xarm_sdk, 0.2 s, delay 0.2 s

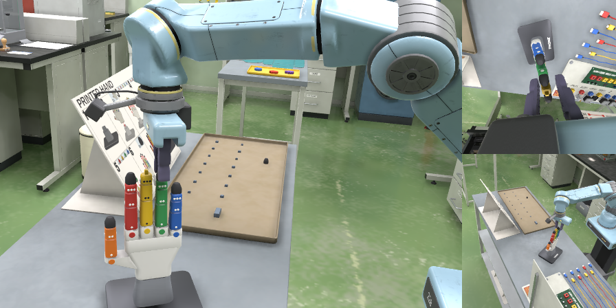R 665 113 1153, -2 4 -100, -48 87 5, 24. Base. Camera 458 721 1430, 15 -92 -37, -98 -19 7
arm.set_servo_cartesian([665.2, 112.7, 1153.5, 177.4, 0.0, -151.0])
arm.set_gripper_position(288)
base.move(0.0, 0.0, 0.0)

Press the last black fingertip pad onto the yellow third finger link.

arm.set_servo_cartesian([663.0, 87.7, 1163.4, 177.4, -0.1, -151.0])
